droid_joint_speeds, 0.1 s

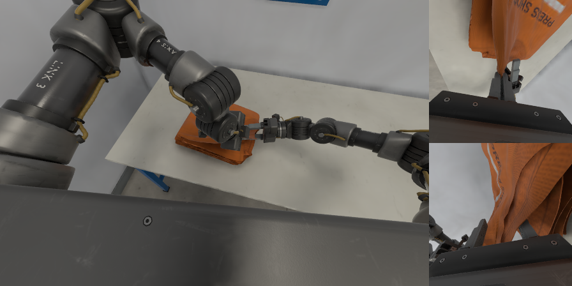R joints 62 46 -97 98 -8 32 -38, 480 -91 122, -2 97 -24, 1 -24 -97, 60. L joints 101 -1 -104 127 -65 -34 114, 412 -68 199, 40 -42 -82, 88 -8 47, 3. Torso joints 767. Base. Head 5 60. Camera 117 6 646, 50 4 -87, 9 -100 0

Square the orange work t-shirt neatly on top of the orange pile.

[-0.01, -0.03, 0.01, 0.01, 0.00, -0.04, 0.01, 0.45, 0.00, 0.00, 0.00, 0.00, 0.00, 0.00, 0.00, 0.96, 0.000, 0.000, 0.000, 0.00, 0.00, 0.00]
